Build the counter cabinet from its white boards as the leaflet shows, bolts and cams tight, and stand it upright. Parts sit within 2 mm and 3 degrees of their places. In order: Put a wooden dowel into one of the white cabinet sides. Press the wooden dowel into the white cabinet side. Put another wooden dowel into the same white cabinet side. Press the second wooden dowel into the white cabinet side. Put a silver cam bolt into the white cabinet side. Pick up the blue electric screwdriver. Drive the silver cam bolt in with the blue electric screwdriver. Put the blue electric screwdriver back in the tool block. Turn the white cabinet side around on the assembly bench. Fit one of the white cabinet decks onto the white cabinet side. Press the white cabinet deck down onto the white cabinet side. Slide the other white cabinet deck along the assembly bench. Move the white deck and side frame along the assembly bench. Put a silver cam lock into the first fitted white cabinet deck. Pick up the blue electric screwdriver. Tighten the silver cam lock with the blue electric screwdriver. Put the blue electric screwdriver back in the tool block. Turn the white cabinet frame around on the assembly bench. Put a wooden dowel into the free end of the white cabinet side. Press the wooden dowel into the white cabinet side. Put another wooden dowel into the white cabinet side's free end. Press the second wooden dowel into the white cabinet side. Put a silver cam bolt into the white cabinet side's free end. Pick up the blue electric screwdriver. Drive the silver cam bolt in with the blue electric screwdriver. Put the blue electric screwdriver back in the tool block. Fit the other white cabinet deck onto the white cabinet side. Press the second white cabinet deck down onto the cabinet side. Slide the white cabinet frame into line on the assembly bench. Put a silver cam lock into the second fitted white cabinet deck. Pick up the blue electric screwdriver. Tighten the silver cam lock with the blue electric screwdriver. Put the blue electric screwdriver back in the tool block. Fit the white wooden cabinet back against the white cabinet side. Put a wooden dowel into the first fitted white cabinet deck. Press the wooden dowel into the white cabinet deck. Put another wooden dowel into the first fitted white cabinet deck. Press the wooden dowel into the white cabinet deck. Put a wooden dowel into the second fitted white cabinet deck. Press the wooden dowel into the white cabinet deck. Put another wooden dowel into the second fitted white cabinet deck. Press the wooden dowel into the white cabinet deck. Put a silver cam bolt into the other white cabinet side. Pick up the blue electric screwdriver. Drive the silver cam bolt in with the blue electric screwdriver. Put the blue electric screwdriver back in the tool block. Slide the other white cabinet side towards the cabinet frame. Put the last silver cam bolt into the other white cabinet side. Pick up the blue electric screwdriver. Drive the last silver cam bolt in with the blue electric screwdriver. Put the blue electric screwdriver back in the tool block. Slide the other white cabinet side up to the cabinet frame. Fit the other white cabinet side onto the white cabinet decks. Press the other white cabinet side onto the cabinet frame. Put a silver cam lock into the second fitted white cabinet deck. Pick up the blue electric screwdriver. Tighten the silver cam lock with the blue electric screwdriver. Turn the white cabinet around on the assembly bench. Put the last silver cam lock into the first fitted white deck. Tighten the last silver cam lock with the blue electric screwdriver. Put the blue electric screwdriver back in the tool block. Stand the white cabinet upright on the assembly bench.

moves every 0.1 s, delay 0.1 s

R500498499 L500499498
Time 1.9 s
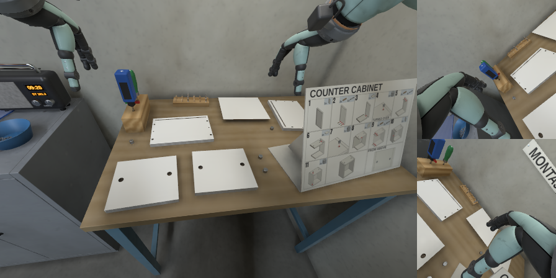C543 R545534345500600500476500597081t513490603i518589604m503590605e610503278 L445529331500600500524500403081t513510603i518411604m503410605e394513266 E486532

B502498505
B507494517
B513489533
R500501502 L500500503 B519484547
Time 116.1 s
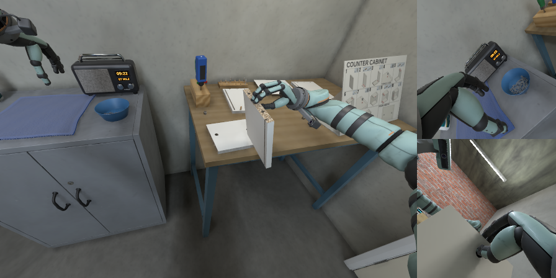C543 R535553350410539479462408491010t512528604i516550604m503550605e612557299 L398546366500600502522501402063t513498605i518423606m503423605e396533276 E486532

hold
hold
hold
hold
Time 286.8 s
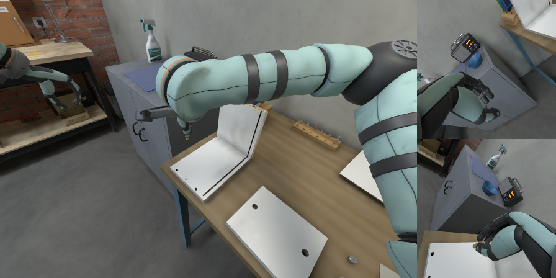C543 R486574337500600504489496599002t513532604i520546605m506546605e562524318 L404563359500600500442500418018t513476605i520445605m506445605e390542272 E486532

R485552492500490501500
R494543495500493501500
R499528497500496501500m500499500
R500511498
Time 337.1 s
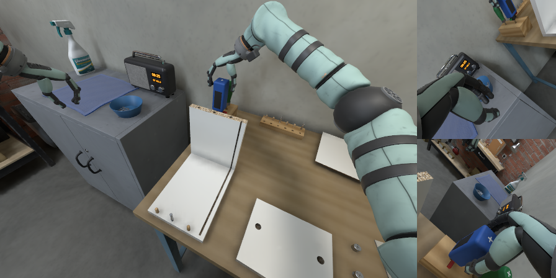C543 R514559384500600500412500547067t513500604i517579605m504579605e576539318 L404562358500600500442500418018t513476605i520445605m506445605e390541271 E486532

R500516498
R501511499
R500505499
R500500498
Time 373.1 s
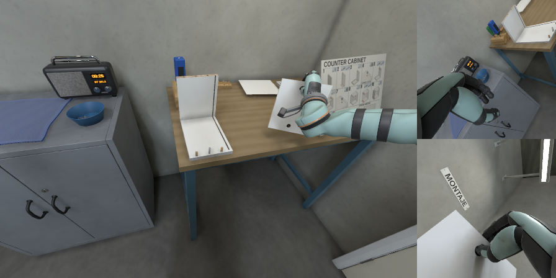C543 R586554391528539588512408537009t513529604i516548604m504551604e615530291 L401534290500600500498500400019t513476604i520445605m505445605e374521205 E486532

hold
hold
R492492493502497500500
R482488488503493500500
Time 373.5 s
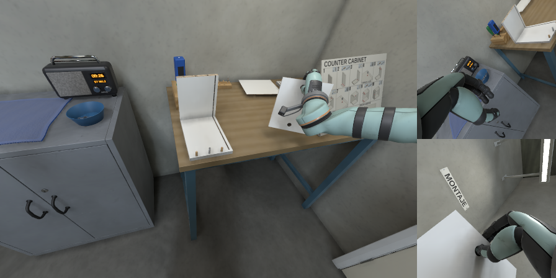C543 R586553391527539588512408537009t513529604i516548604m504551604e616530290 L401534290500600500498500400019t513476604i520445605m505445605e374521205 E486532

R472488484504492500500
R465490481504492500500
R461492479504492500500
R460493479504492500500e492498509
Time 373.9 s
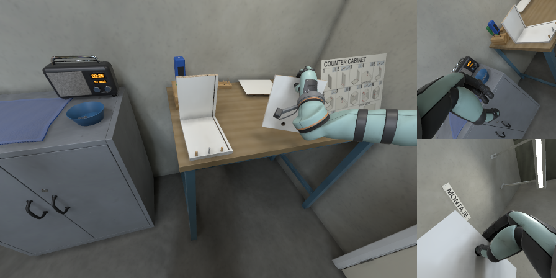C543 R572549385517533593508406532009t513529604i516548604m504551604e616530290 L401534290500600500498500400019t513476604i520445605m505445605e374521205 E486532

R460494479504492500500
R460494478504492500500
R460495478504492500500
R461496479504493500500
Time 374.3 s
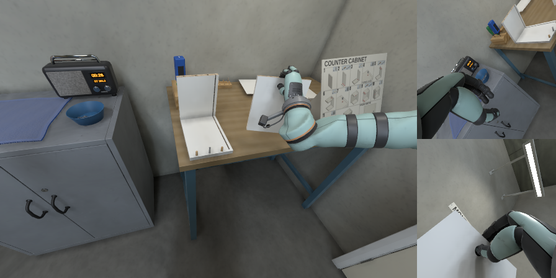C543 R554547375506527596504404527009t513529604i516548604m504551604e612530295 L401533290500600500498500400019t513476604i520445605m505445605e374521205 E486532

R461496479504493500500t500526488m500490496e483504518
R461497479504492500500e482503518
R460497479504492500500e480505519
R461497478504493501500e478507520
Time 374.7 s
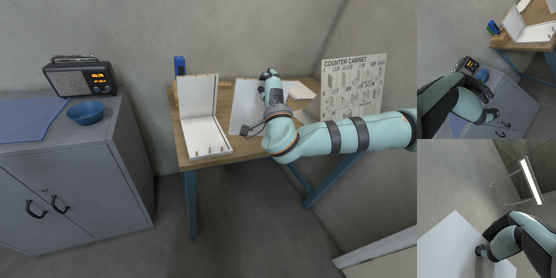C543 R536546367495522597502402522009t512529604i516548604m504551605e605532303 L401534290500600500498500400019t513476604i520445605m505445605e374521205 E486532

R461499478504492500500
R461500479504492500500
R461502480504492500500
R463505480504491500500
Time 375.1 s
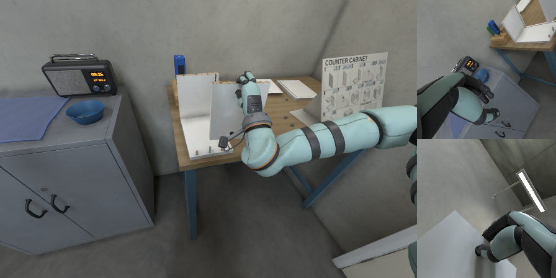C543 R519546358484516597500401516009t512529604i516548604m504551605e595537311 L401533290500600500498500400019t513476604i520445605m505445605e374521205 E486532

R472508484504491500500
R482509489504493500500
R492506494503496500500
hold
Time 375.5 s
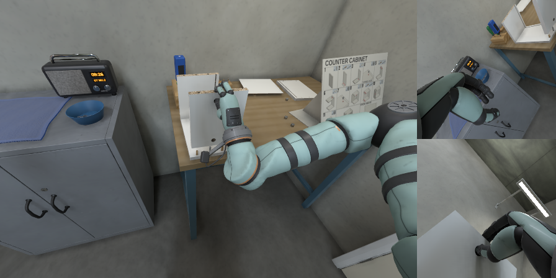C543 R507550352473510596498401510009t513529604i516548604m504551605e589542315 L401533290500600500498500400019t513476604i520445605m505445605e374521205 E486532

Rt499526487
hold
hold
hold
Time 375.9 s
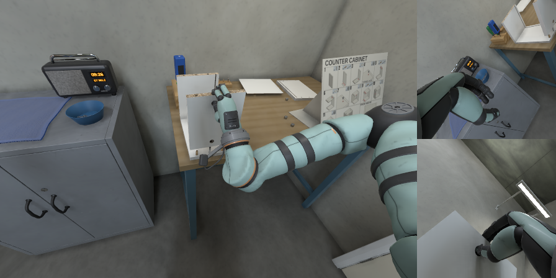C543 R507550352472510596498400510009t512529604i516548604m504551605e589542315 L401533290500600500498500400019t513476604i520445605m505445605e374521205 E486532

hold
hold
hold
R501500499500500502500
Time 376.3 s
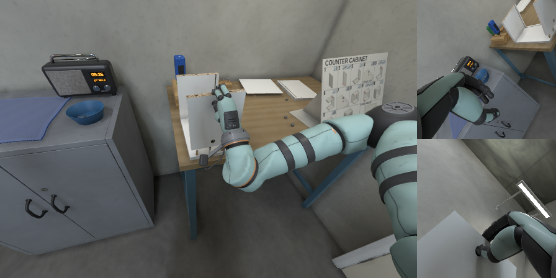C543 R507550352472510596498400510009t512529604i516548604m504551605e589542315 L401533290500600500498500400019t513476604i520445605m505445605e374521205 E486532

R502503499501500504500e500515500
hold
hold
Rm499489495
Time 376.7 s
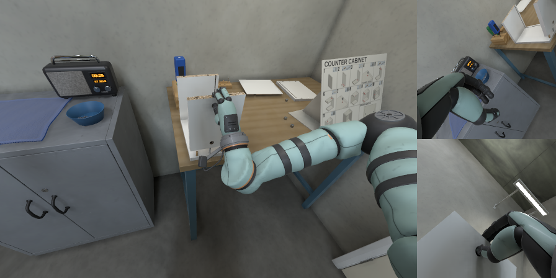C543 R507552352472508596502400509009t512529604i516548604m504551605e589547315 L401534290500600500498500400019t513476604i520445605m505445605e374521205 E486532

hold
hold
R500498499499501501500m501490496
R499499498499502502500
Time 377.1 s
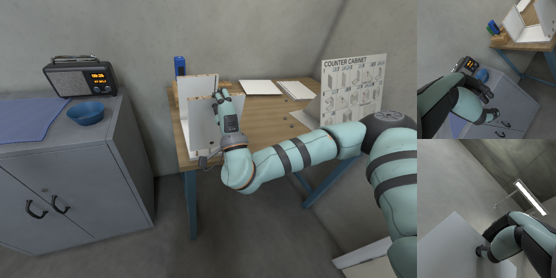C543 R507552352472508596502400509009t511528604i515548604m502551605e589547315 L401534290500600500498500400019t513476604i520445605m505445605e374521205 E486532

Re498509501
hold
hold
R502501499501499501500
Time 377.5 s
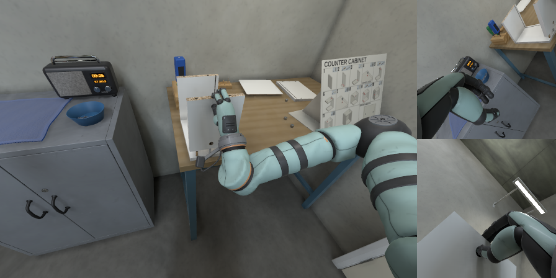C543 R507552352474509596504401510009t511528604i515548604m503551605e588550315 L401534290500600500498500400019t513476604i520445605m505445605e374521205 E486532

R502505499
R501506499
R501506499
R501506499e501509500
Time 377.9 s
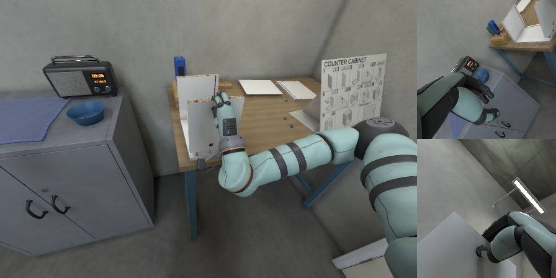C543 R507555352473508596505401509009t511529604i515548604m503551605e588552315 L401534290500600500498500400019t513476604i520445605m505445605e374521205 E486532

R501505498e502511499
R501503499t500526488m501489494e501507499
hold
hold
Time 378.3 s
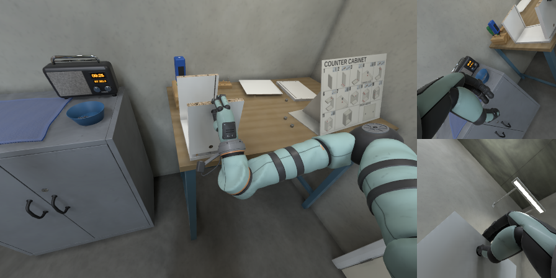C543 R507557352473507596505400509009t511530603i515549604m503552605e589555315 L401534290500600500498500400019t513476604i520445605m505445605e374521205 E486532

hold
Rt499513495i501492497m500493497
R501501499t500499500i500499500m500499500
Ri500501500m500501500
Rt500498500i500501500m500501500
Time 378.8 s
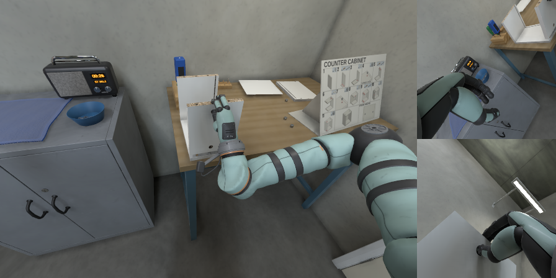C543 R507557352473507596505400509011t511529604i515551605m504554605e589555315 L401534291500600500498500400019t513476604i520445605m505445605e374521206 E486532

Rt499498500i500501500m500501500
Rt499497500i500501500m500501500
Rm500501499 L505497502500501500500
R501499499t499496500i500500499 L512494506500504500500
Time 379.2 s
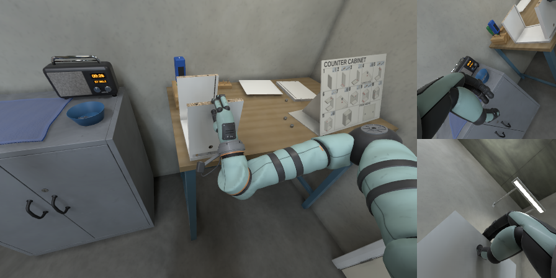C543 R507557352473507596505401509015t511528603i515553605m504557605e589555315 L402534291500600500498500400019t513476604i520445605m505445605e374521207 E486532

R501498500 L522493513500506500500
R501497500 L533495521500506500500
R503497495t499496500m500498500 L539498525500506500500
R505497487t502498501i502503501m500501500 L541499526500506500500
